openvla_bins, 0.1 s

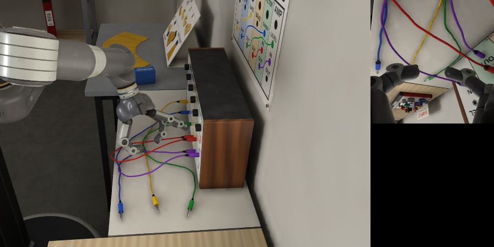R -112 71 1177, 30 89 34, 81 -43 40, 42, tips 0 -34 158, 30 125 157, 0 32 160, -30 124 157. Camera 835, 3 -82 -57

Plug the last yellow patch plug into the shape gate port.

132 142 112 128 142 137 70 128 128 128 128 128 128 128 128 128 128 128 128
